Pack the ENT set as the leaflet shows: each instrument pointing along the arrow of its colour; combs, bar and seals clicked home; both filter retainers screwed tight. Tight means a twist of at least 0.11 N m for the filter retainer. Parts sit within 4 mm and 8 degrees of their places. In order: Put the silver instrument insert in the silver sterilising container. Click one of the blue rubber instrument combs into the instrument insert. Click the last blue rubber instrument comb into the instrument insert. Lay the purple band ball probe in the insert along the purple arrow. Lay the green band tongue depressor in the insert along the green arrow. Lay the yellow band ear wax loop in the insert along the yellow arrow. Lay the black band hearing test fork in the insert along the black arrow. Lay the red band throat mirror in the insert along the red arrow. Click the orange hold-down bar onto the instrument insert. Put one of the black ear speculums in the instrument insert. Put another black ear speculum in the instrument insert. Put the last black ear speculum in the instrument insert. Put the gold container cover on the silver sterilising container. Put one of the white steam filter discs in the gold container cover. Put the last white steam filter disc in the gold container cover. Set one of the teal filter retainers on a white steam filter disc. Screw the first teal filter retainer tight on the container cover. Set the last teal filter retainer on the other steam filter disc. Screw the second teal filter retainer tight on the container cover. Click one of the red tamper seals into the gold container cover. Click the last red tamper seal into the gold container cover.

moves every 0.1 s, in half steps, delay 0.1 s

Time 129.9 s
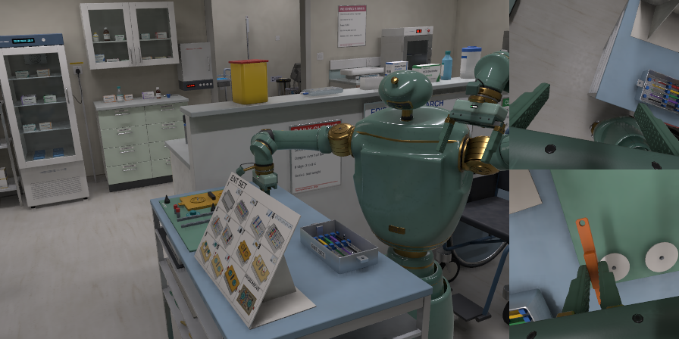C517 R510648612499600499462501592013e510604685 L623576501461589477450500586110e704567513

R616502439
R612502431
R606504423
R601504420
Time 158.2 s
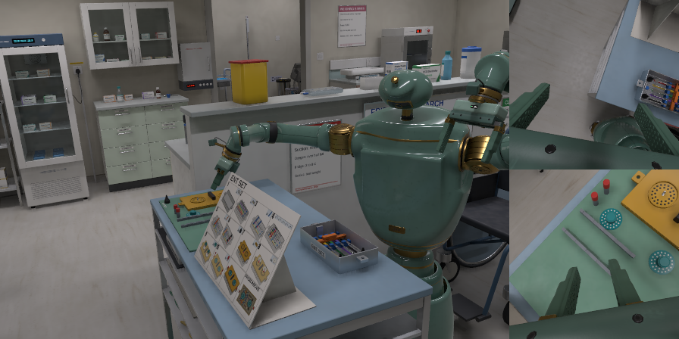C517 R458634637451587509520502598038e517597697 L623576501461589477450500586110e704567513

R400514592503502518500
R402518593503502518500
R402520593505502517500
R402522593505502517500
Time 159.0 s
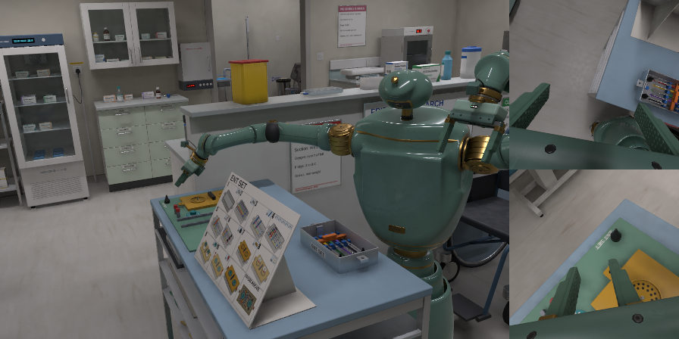C517 R417642674435575514524502597038e518598698 L623576501461589477450500586110e704567513

R422548574504500511500
R449550551504500508500
R476550527502500507500
R491530511
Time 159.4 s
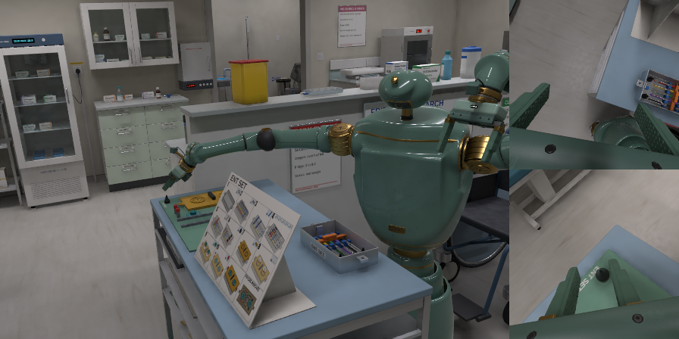C517 R402652689431570516524502597038e511604687 L623576501461589477450500586110e704567513

R499512504503500503500
hold
hold
hold
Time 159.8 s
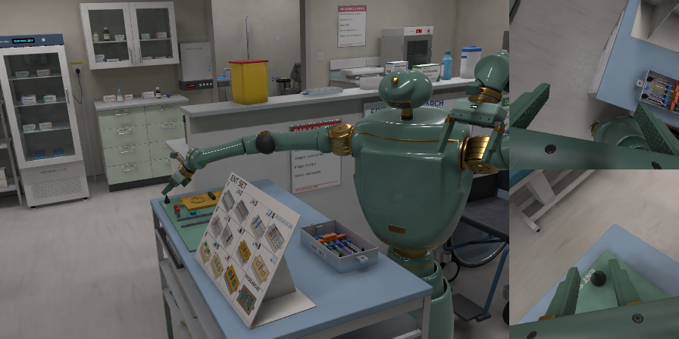C517 R401656690429569516524501597038e511606685 L623576501461589477450500586110e704567513

hold
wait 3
R501520498
R501538498500502500500
R501542498
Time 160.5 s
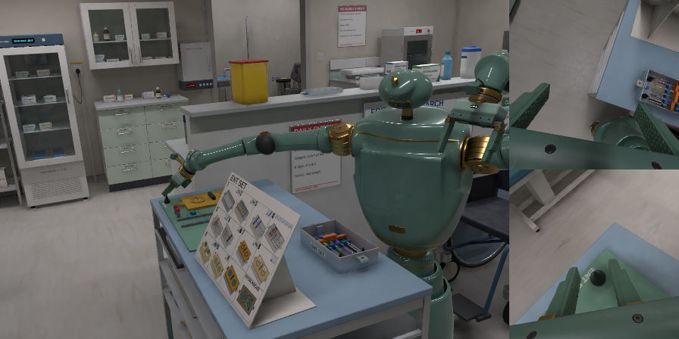C517 R401658690429569517524501597038e511606685 L623576501461589477450500586110e704567513

R500534500
R502524501
R502516501
R502508501
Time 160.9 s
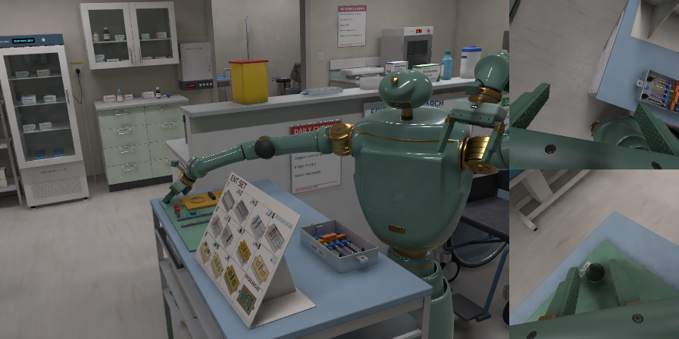C517 R401665690429569517525501597038e510610682 L623576501461589477450500586110e704567513

hold
hold
R500498500500500500479
hold
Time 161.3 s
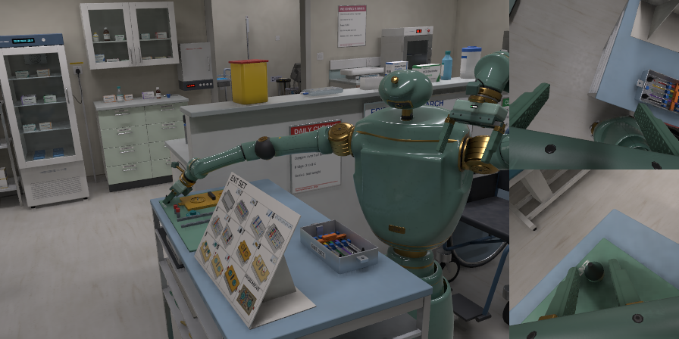C517 R401666690430569517525501597038e510611681 L623576501461589477450500586110e704567513

hold
hold
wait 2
R502474501500500500490
R505448497
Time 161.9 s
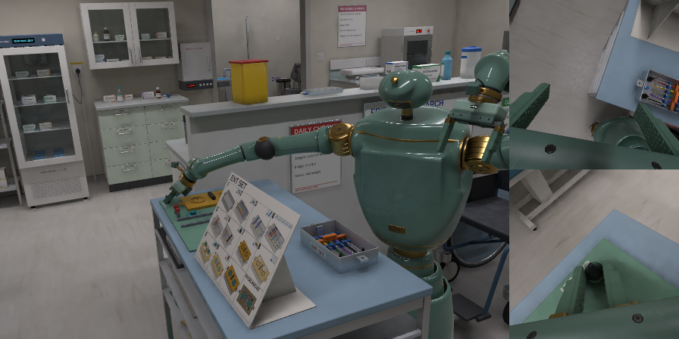C517 R401666690430569517525501597023e510611681 L623576501461589477450500586110e704567513

R522426482498498499500
R541424461
R566446440500498500500
R584476421500498500500
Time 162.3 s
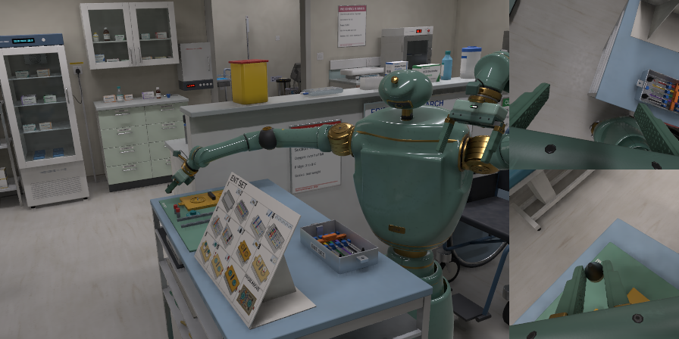C517 R406651684429569516524502597023e514603691 L623576501461589477450500586110e704567513

R592496412500496500500
R593500411498496499500
R594502409498494499500
R596502410
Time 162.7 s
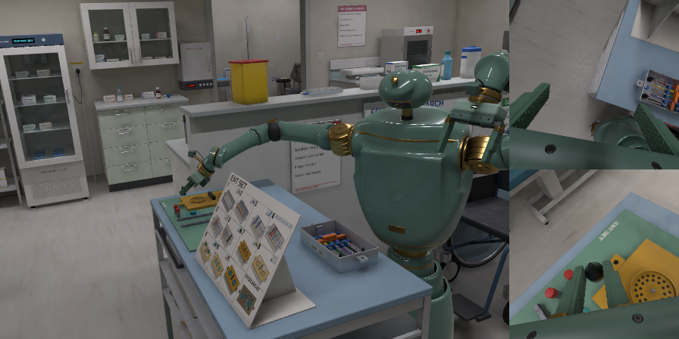C517 R426649666428568514522502598023e520597701 L623576501461589477450500586110e704567513

R596502410500496497500
R594502409500496497500
R594504409500494497500
R595504407
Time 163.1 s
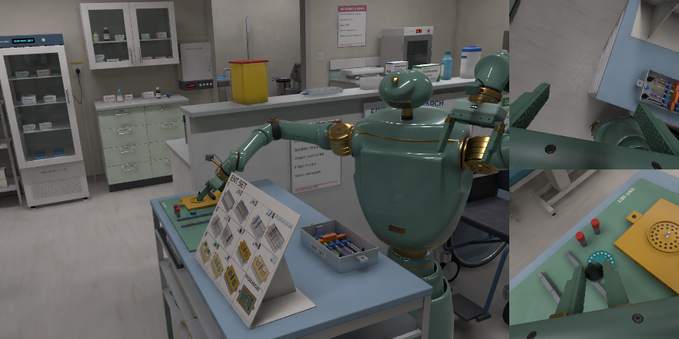C517 R445649647428569512518502598023e521596702 L623576501461589477450500586110e704567513

R594502409501496498500
R593508411501496498500
R580532423
R563560438500498500500e472534446
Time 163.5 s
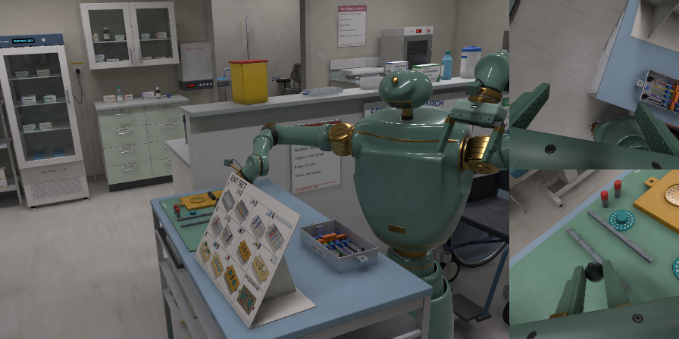C517 R464650629428569510515502599023e516600696 L623576501461589477450500586110e704567513

R536570465e482526462
R514558486
R506542499500498497500
R502522501
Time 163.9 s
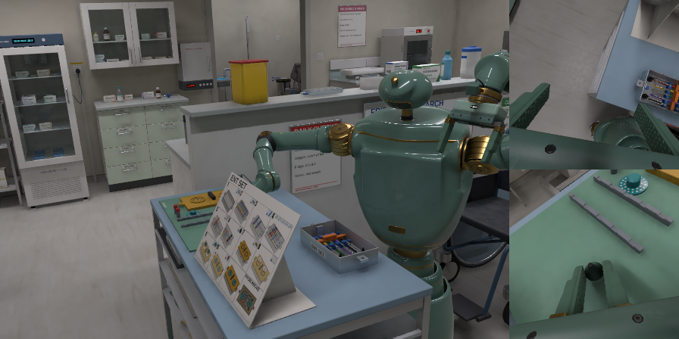C517 R471664623429569509515502599023e512606688 L623576501461589477450500586110e704567513

R502512501
R502506501
hold
hold
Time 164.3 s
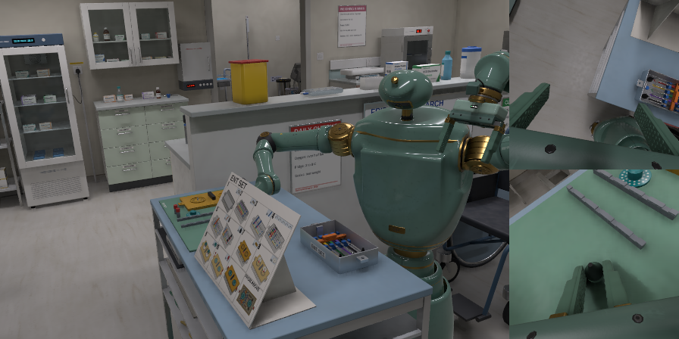C517 R471666623429570509514502599023e512607687 L623576501461589477450500586110e704567513

hold
R500500500500500500515
hold
hold
hold
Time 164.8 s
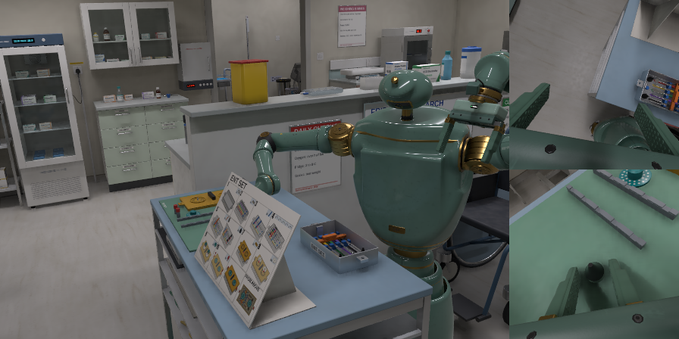C517 R471666623429570509514502599038e512607687 L623576501461589477450500586110e704567513

R502498501498500496500
R502498501497500487500
R500498500496500479500
R500498500497498472500
R502498501497498469500
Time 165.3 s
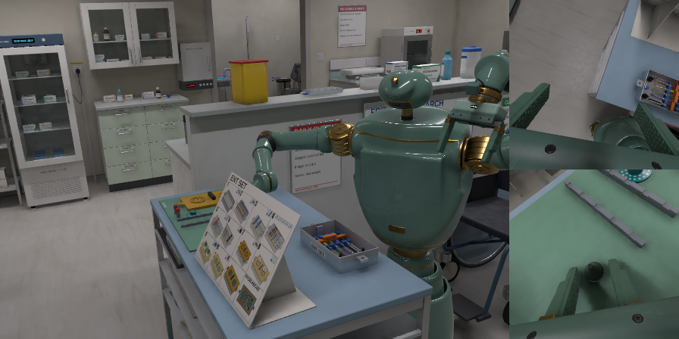C517 R471666623435575508514502599038e512606688 L623576501461589477450500586110e704567513

R502498501495500465500
R502498501495500462500
R502498501495500462500
R500500500495500462500
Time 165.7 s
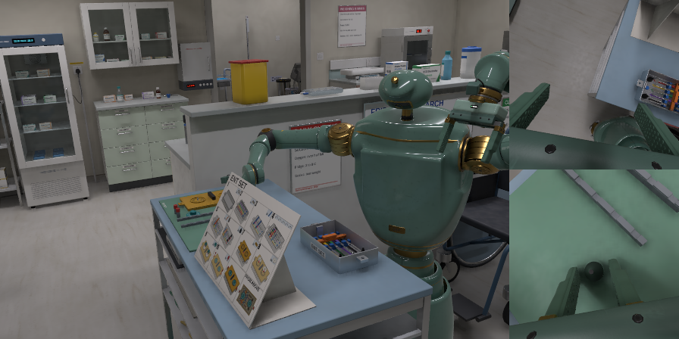C517 R471666623455589505514502599038e513604689 L623576501461589477450500586110e704567513

R502502501495500462500
R502502501496500463500
R502502501496500466500
R501502498495500471500
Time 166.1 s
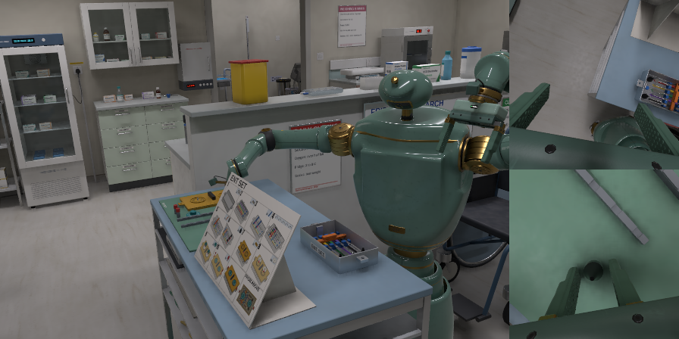C517 R471666623480598501514501599038e512604688 L623576501461589477450500586110e704567513

R501502498495500475500
R501500498497500482500
hold
hold
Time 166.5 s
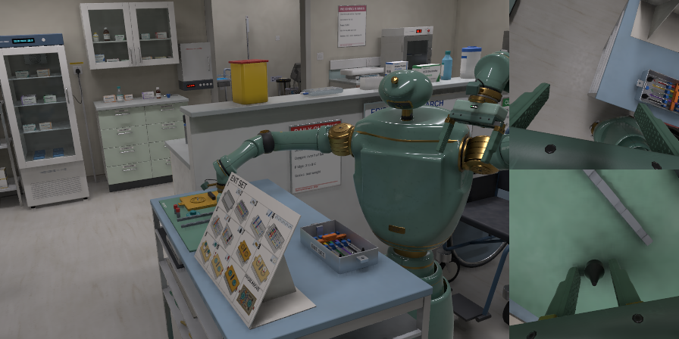C517 R471667622499600498514502599038e510605684 L623576501461589477450500586110e704567513

hold
R500500503
hold
hold
R502500501500502500479
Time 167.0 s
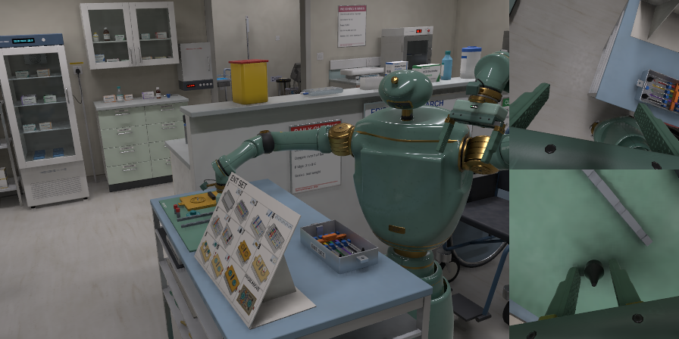C517 R471667623499600498514502599038e510605684 L623576501461589477450500586110e704567513

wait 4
R500498500500500500490
hold
hold
hold
R502474501
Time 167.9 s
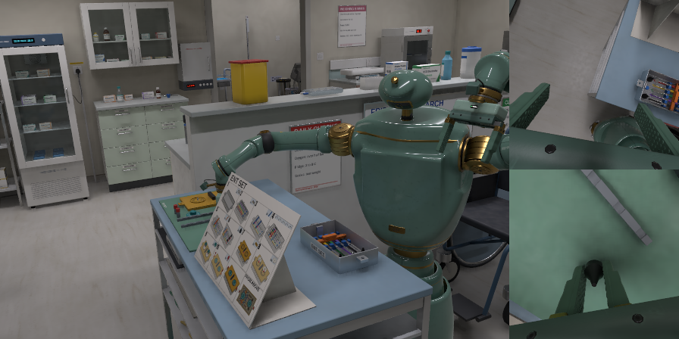C517 R471667623499600498515502599023e510605684 L623576501461589477450500586110e704567513

R504446498
R519420489500504500500
R539414477501510498500
R570438461501516498500
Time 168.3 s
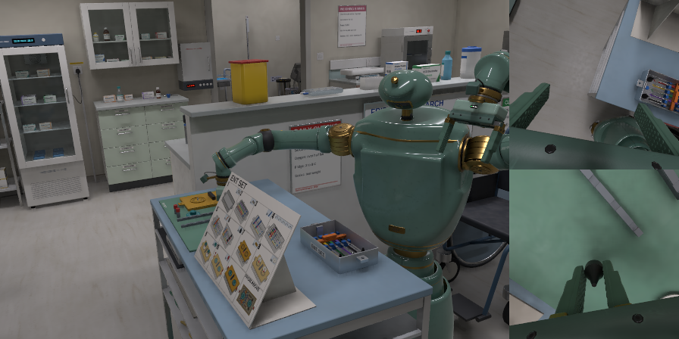C517 R472657622499600498516502599023e510603685 L623576501461589477450500586110e704567513

R595472446501520498500
R607494437501524498500
R608500436501528498500
R606502436500530500500
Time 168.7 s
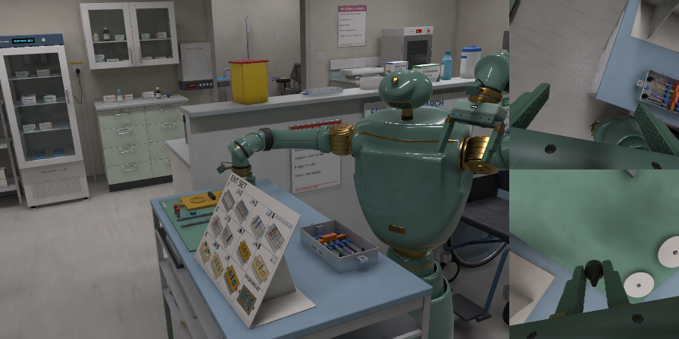C517 R490649612499600499529501596023e509602682 L623576501461589477450500586110e704567513

R605504433500532500500e483498445
R604502432498532499500
R602502431500534497500
R601502430500534497500
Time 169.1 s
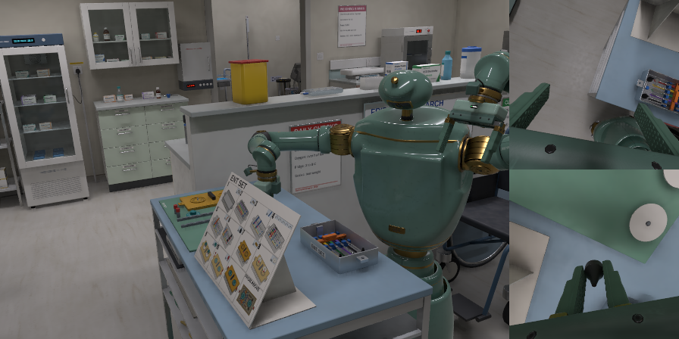C517 R511650598499600499550501587023e506602670 L623576501461589477450500586110e704567513

R599502428500534500500
R598502427500534500500
R597502424498532499500
R596502423498532499500
